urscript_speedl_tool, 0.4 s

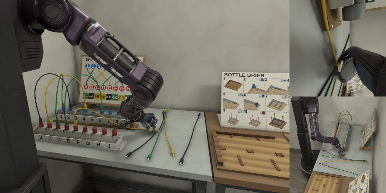R 46 412 843, 65 74 -15, 23 0 97, 3, tips 16 28 90, 15 48 91, 6 38 53, -9 35 48, -18 35 43. Base. Camera 420, 0 27 96, 100 1 0

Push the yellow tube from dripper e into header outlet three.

speedl(in_tool([-0.049, 0.027, -0.160, 0.02, 0.25, -0.29]), a=5)
rq_move(255)
set_thumb([0.001, 0.006, -0.004])
set_index([0.000, 0.000, 0.000])
set_middle([0.000, 0.000, 0.000])
set_ring([0.000, 0.000, 0.000])
set_little([0.000, 0.000, 0.000])
set_base([0.000, 0.000, 0.000])
